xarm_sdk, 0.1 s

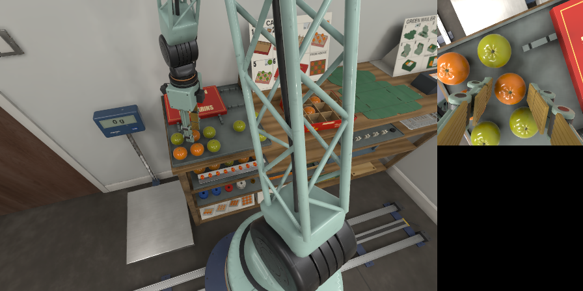R 553 -8 60, 0 0 -100, 70 -71 0, 62. Camera 45 171 640, 52 -32 -79, -52 -86 0
arm.set_servo_cartesian([552.9, -7.7, 60.0, -179.8, 0.2, 44.5])
arm.set_gripper_position(299)

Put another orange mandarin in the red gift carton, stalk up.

arm.set_servo_cartesian([552.4, -8.6, 56.0, -180.0, 0.0, 44.5])
